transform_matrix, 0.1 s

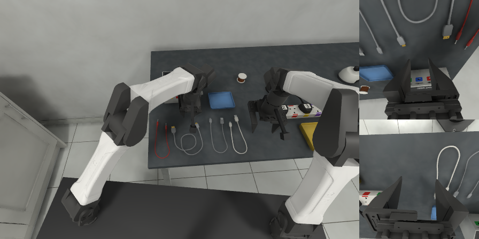R 397 -300 81, 3 -5 -100, -3 100 -5, 75. L 458 0 65, 31 9 -95, -18 98 3, 40. Camera 24 5 693, 55 4 -84, 8 -100 0
right matrix: -0.999 -0.028 0.027 0.397 -0.030 0.998 -0.051 -0.300 -0.025 -0.052 -0.998 0.081; gripper: 0.075
left matrix: -0.935 -0.180 0.306 0.458 -0.161 0.983 0.088 0.000 -0.317 0.033 -0.948 0.065; gripper: 0.040

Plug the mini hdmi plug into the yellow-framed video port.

left matrix: -0.918 -0.216 0.332 0.461 -0.193 0.976 0.101 -0.028 -0.346 0.029 -0.938 0.063
